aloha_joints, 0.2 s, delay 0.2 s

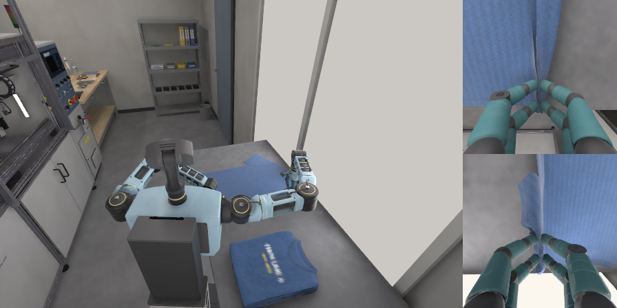R joints 114 82 -115 80 94 -89 -20, 439 -548 956, 0 0 -100, 96 29 0, 0, tips 18 -9 131, 19 7 131, -19 9 131, -19 -7 132. L joints 99 -4 -112 104 -87 66 -58, 298 -86 855, 0 0 -100, -96 -29 0, 0, tips 18 7 132, 19 -10 131, -19 -8 131, -19 7 132. Torso joints 679. Base. Camera -495 -214 1810, 83 2 -56, 3 -100 1
[1.723, -0.063, -1.954, 1.812, -1.513, 1.157, -1.011, 0.00, 0.018, 0.007, 0.132, 0.019, -0.010, 0.131, -0.019, -0.008, 0.131, -0.019, 0.007, 0.132, 1.985, 1.424, -2.009, 1.392, 1.633, -1.553, -0.344, 0.00, 0.018, -0.009, 0.131, 0.019, 0.007, 0.131, -0.019, 0.009, 0.131, -0.019, -0.007, 0.132, 0.679, 0.000, 0.000, 0.000]

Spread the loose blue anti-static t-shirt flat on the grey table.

[1.726, -0.059, -1.952, 1.816, -1.511, 1.159, -1.011, 0.00, 0.018, -0.023, 0.112, 0.019, 0.029, 0.101, -0.019, 0.030, 0.100, -0.019, -0.033, 0.098, 1.983, 1.392, -2.001, 1.363, 1.644, -1.559, -0.343, 0.00, 0.018, 0.021, 0.112, 0.019, -0.032, 0.099, -0.019, -0.031, 0.099, -0.019, 0.033, 0.099, 0.679, 0.000, 0.000, 0.000]
